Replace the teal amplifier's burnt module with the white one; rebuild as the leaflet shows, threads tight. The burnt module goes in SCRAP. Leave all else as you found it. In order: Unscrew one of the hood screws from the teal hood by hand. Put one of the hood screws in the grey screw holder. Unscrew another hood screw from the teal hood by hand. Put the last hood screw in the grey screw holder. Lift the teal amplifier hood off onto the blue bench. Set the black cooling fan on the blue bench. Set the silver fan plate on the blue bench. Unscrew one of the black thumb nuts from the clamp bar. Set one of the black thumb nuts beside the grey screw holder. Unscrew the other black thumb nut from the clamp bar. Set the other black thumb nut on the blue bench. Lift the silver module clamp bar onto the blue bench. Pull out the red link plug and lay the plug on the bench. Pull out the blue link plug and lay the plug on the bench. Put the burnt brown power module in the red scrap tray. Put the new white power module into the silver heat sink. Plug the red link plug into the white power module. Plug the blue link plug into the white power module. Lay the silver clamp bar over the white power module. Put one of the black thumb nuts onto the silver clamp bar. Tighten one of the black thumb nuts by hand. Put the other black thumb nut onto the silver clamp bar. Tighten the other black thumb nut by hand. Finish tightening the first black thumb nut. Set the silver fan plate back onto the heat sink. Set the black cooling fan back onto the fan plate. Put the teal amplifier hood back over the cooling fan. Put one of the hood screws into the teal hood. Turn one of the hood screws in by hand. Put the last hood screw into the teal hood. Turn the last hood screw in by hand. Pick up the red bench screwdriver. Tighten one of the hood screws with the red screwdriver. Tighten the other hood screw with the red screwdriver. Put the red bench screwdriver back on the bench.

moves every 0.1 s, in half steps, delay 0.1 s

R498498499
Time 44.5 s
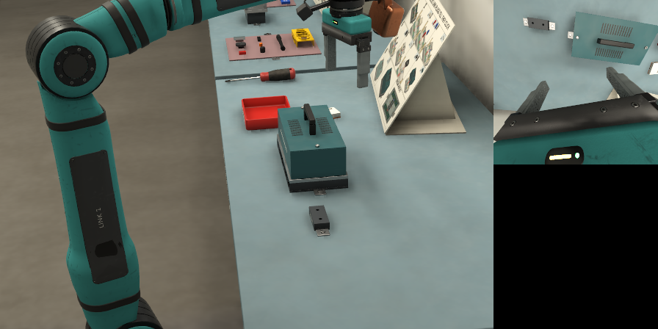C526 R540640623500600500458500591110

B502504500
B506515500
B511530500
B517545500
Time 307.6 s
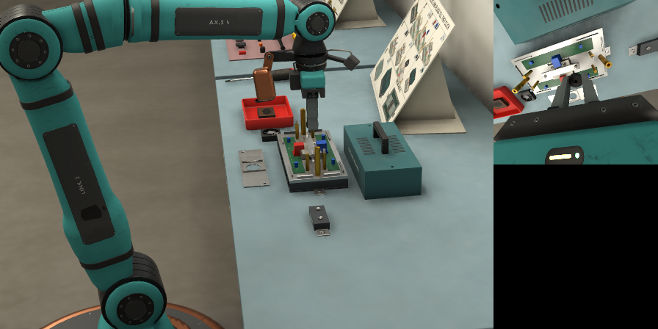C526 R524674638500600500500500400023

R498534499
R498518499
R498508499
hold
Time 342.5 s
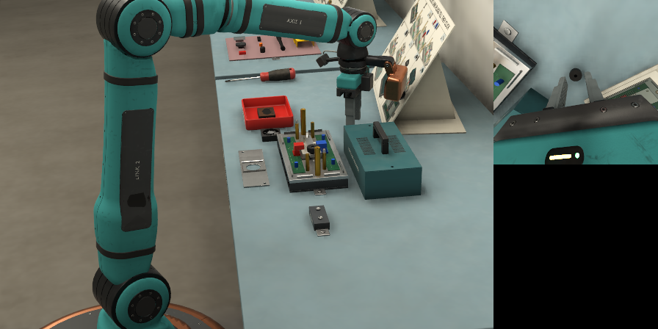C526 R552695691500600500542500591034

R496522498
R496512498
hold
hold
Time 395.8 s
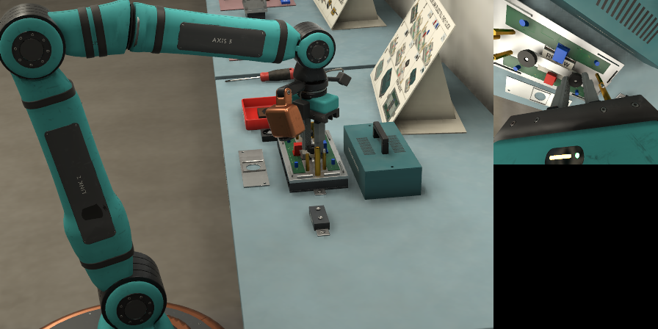C526 R524686637500600500570500429034

hold
R496498498500476500500
R498498499500436500500
R498498499500400500500
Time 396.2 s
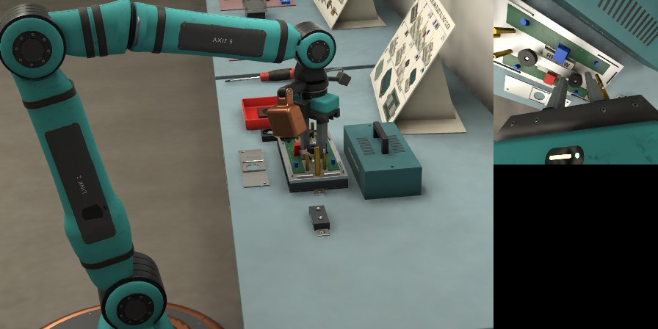C526 R524686637500600500575500434034

R498498499500380500500
R497498501500374500500
R497498501500374500500
R498498499500374500500
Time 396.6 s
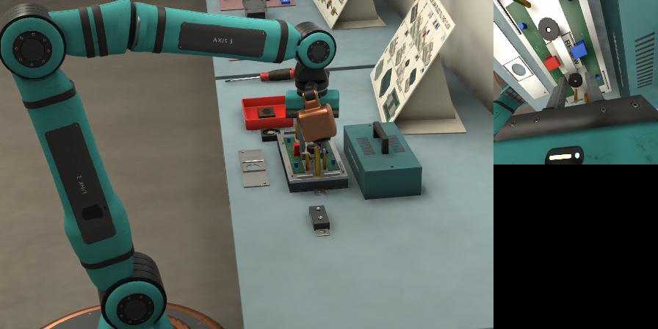C526 R524686637500600500600500498034

R498498499500374500500
R498498499501374498500
R498498499501374498500
R498498499501398498500
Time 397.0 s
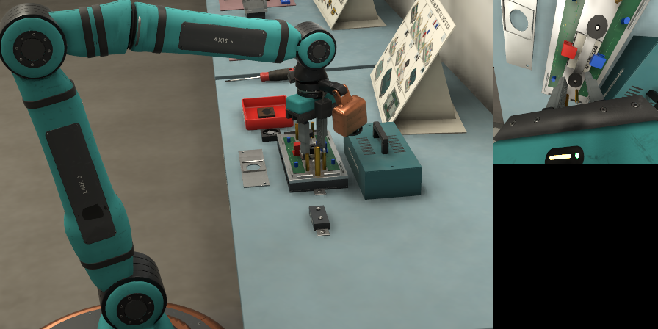C526 R524686638500600500574500567034

R498498499500438500500
hold
hold
R498498499500500500500
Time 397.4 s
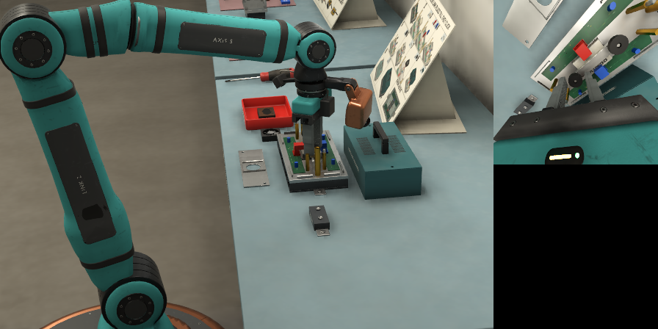C526 R524686637500600500545500589034

R498498499500500500466
hold
hold
hold
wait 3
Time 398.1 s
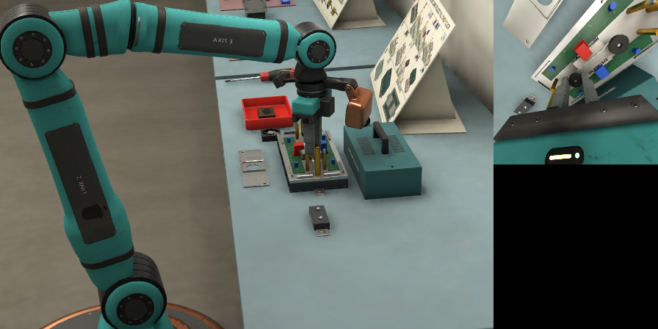C526 R524686637500600500545500589024

hold
R498498499501506498500
R498498499500530500500
R498498499500562500500
R498498499500586500500
R498498499500594500500
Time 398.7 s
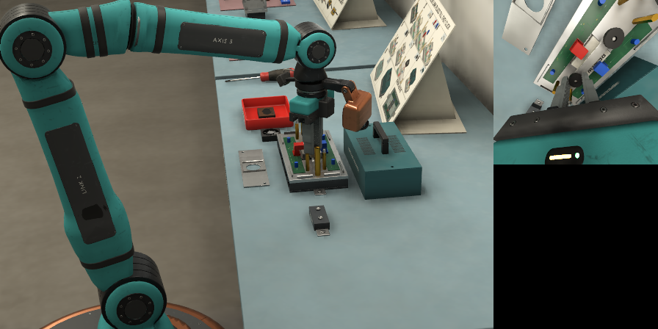C526 R524686637500600500563500578024

R497498501500592500500
R497498501500594500500
R498498499500596500500
R498498499500592500500
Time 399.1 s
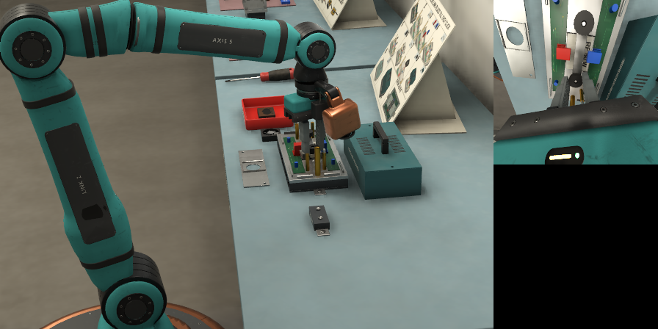C526 R524686637500600500594500534024

R498498499500566500500
hold
hold
hold
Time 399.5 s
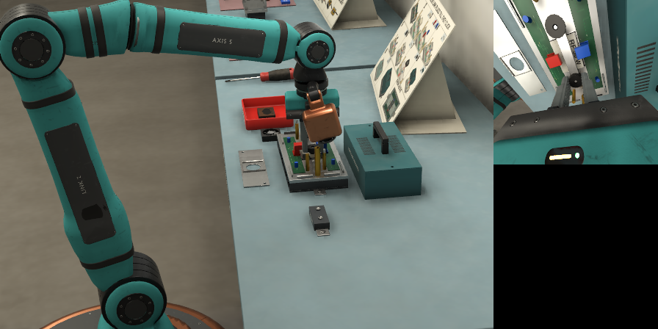C526 R524686637500600500600500499022

hold
R498498499500500500512
hold
hold
hold
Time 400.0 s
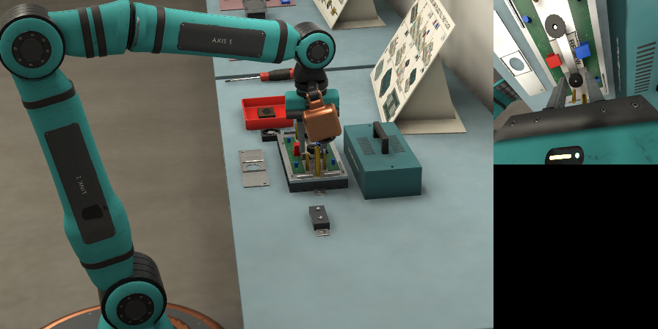C526 R524686637500600500600500499034

R498498499500478500500
R498498499500438500500
R498498499500400500500
R498498499500380500500
R498498499500376500500
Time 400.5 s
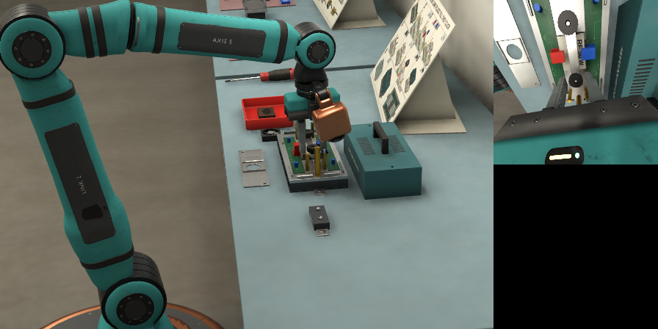C526 R524686637500600500596500527034

R498498499500376500500
R498498499500398500500
R498498499501438498500
hold
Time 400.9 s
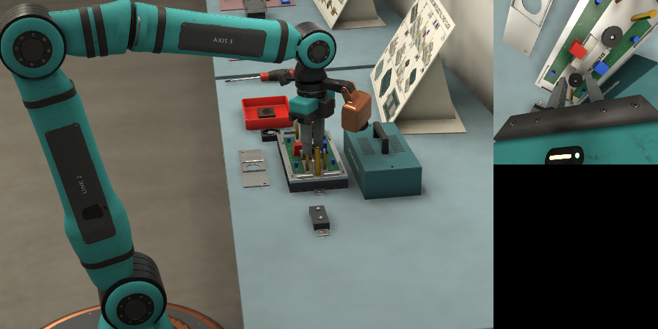C526 R524686637499600500554500584034

hold
R498498499500500500500
R500498500500500500466
hold
